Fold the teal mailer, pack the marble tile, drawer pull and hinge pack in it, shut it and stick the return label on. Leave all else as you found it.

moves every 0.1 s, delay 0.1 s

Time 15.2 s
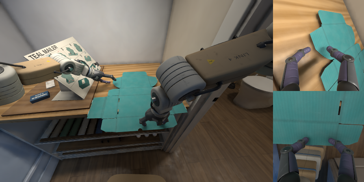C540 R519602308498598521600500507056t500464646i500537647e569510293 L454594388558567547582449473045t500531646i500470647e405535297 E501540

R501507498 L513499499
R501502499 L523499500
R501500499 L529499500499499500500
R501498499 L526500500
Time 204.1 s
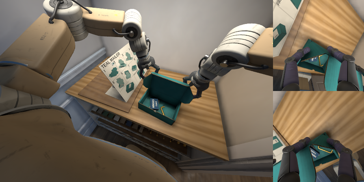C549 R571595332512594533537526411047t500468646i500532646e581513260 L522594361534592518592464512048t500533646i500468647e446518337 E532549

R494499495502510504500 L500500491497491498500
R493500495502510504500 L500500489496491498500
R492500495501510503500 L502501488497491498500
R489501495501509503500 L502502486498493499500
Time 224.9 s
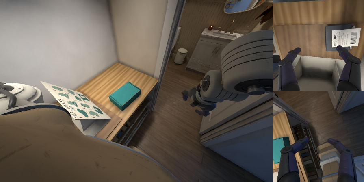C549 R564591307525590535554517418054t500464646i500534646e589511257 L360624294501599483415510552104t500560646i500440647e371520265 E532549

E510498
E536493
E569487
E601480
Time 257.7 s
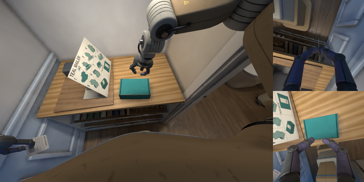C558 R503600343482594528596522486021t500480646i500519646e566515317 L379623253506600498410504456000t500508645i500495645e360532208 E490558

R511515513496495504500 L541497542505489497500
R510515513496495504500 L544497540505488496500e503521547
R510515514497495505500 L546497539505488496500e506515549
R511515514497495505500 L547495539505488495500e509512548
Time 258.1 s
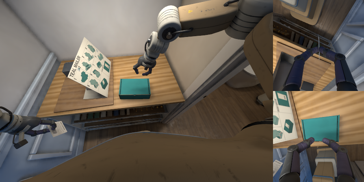C558 R507607349475595521596527492022t500480646i500519646e573521318 L396622272510599505419511442000t500508645i500495645e359543227 E490558

R511515512497495505500 L546495536505488495500e513509547
R511515512498495506500 L548495535505487495500e516502549
R512515513498495506500 L549494533505487494500e518495547
R512515513498495506500 L551493531506487493500e521490545
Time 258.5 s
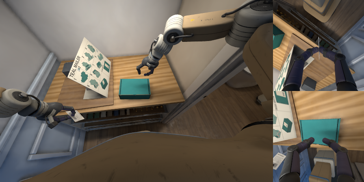C558 R511614355467593515594533498022t500480646i500519646e578528318 L415621288515598514432521430000t500508645i500495645e364546247 E490558

R511515512498495506500 L551493529507487493500e522493541
R511514510499495505500 L551493527507488492500e527500538
R509511509499496504500 L551492527507488492500
R506507506499498503500 L551492527507488491500
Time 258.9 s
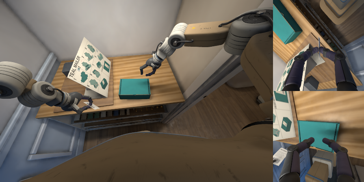C558 R515621360459591509591541504022t500480646i500519646e581534318 L437619302521594526448533421000t500508645i500495645e373543266 E490558

R503504502499499502500 L552493529507489491500
L551494530507489491500
L550494531507490491500
L550495532507491490500
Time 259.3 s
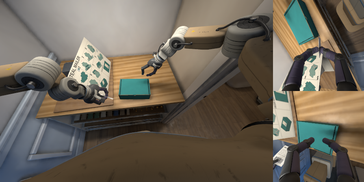C558 R516623362456590507590544505022t500480646i500519646e580536318 L458616315526588539466546418000t500508645i500495645e388547279 E490558

L548496532507491490500
L546497533507492491500
L545499535507492491500
L543502536506493491500
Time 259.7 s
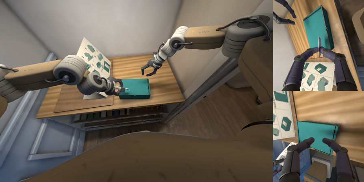C558 R516623362456590507590544505022t500480646i500519646e580536318 L479615330532580550484557419000t500508645i500495645e403553287 E490558

L542504538506494492500e534513506
L536508535506495493500e532510504
L524515529504496495500
L511516519503498497500
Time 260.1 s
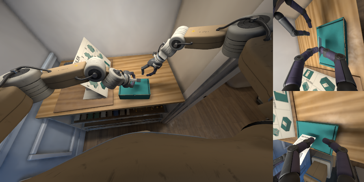C558 R516623362456590507590544505022t500480646i500519646e580536318 L497617346535573559498563423000t500508645i500495645e418558290 E490558

L502510508
R499498498
hold
hold
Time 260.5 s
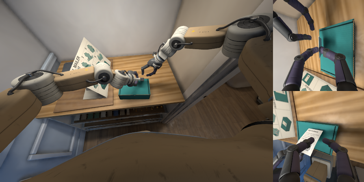C558 R516623362456590507590544505022t500480646i500519646e580536318 L501622351536570561501565424000t500508645i500495645e422561289 E490558

hold
hold
R498498498 L497499499
hold
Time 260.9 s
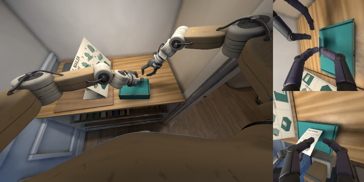C558 R516623362456589507590544505022t500480646i500519646e580536318 L501622351536570561501565424000t500508645i500495645e422561289 E490558

hold
hold
R489502497 L496508499502500500500
R479505496 L494517499503499500500
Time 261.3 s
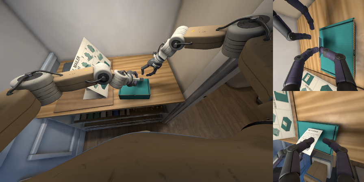C558 R516623362456590507590544505022t500480646i500519646e580536318 L500622351536570561501565424000t500508645i500495645e422561289 E490558

R473507495 L494519494504499500500
R472507496 L497518489504499500500
R473507495501499500500 L499518485503500500500
R474508494 L499517485
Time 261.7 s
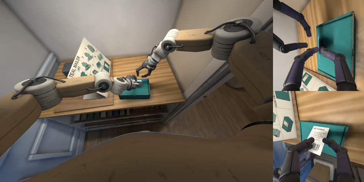C558 R506627361456590507590544505022t500480646i500519646e572539319 L499630349535567565502569428000t500508645i500495645e420566286 E490558

R479513492 L500518486501500500500e501508496
R486518490500500500500 L500518489e503507497
R493520489 L500515492e503507497
R498520489 L500511495e503505497
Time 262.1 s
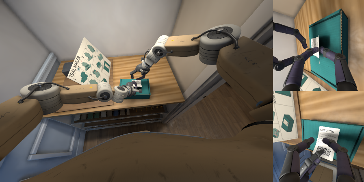C558 R497632359456590506590544506022t500480646i500519646e564544318 L499638344535566566502570429000t500508645i500495645e421570285 E490558

R500517492 L500506497
R501513495
R500512496
R500511497
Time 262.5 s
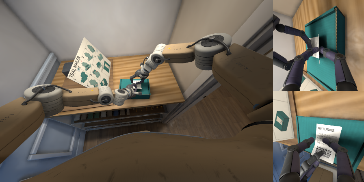C558 R497641356456590506590544506022t500480646i500519646e563549317 L499642343535566566502570429000t500508645i500495645e421572284 E490558

R501511497
R500512496 Li500505498
R499510496i500507504
Ri500512506
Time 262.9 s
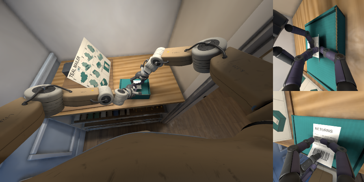C558 R497644356456590507590544506013t500480646i500510642e562552317 L498642344535566566502570429000t500509645i500495645e421572284 E490558

Ri500516508 Lt500496498
Ri500519509
Ri500521509 Lt500497499i500503499
Ri500523509 L500497497t500499500i500501500
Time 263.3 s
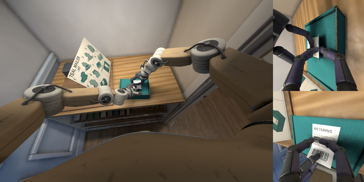C558 R497645356456590507590543506011t500480646i500509642e561552317 L498642344535566566502570429000t500509645i500495645e421572284 E490558

Ri500525509 Lt500501500i500499500
Ri500527509 L500497496t500503500i500497500
Ri500529509 L500497496t500505500i500495500
Ri500531509 L501497496t500503499
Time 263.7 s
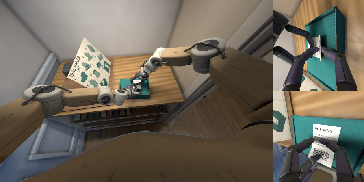C558 R497644356456590507590543506013t500480646i500510643e561552317 L498642344535566566502570429003t500513646i500493645e421572284 E490558

Ri500533509 L501496496
Ri500534508
Ri500534508 Lt500499498i500499500
Ri500535507 Lt500498498
Ri500536507
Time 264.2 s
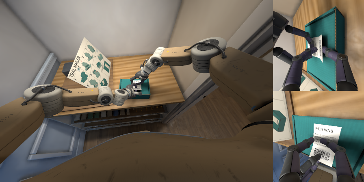C558 R497644356456590507590543506014t500480646i500511644e561551317 L498642343535566566502570429010t500516646i500490646e421572284 E490558

Ri500537507
Ri500538506 Lt500498499
Ri500539506 L500498497
R500510496i500540506 Lt500497499
hold
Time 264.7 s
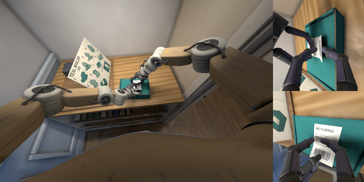C558 R496644356456590507590544507016t500480646i500513644e561551318 L499641343535566566502570429009t500515645i500489646e421572284 E490558

Ri500540505
Ri500541505 L499498498
Lt500499499
Ri500541505 L499498497
